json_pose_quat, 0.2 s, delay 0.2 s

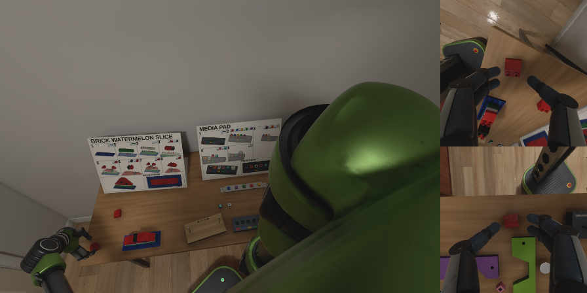R 64 -526 923, -29 23 -93, 53 85 4, 44, tips 0 -31 145, 12 30 146, -12 30 147. L 590 226 908, -7 -14 -99, 97 -25 -3, 45, tips 0 32 145, 12 -30 147, -12 -31 147. Base. Camera 87 -52 1815, 45 -42 -79, -68 -74 0
{"right": {"position": [0.064, -0.526, 0.923], "rotation": [0.176, -0.265, -0.945, -0.071], "gripper": 0.044, "thumb": [0.000, -0.031, 0.145], "index": [0.012, 0.030, 0.146], "middle": [-0.012, 0.030, 0.147]}, "left": {"position": [0.590, 0.226, 0.908], "rotation": [0.037, 0.789, 0.610, -0.070], "gripper": 0.045, "thumb": [0.000, 0.032, 0.145], "index": [0.012, -0.030, 0.147], "middle": [-0.012, -0.031, 0.147]}, "base": [0.000, 0.000, 0.000]}

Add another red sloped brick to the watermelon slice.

{"right": {"position": [0.055, -0.531, 0.912], "rotation": [0.190, -0.247, -0.948, -0.067], "thumb": [0.000, -0.032, 0.145], "index": [0.012, 0.029, 0.146]}, "left": {"position": [0.590, 0.226, 0.907]}}
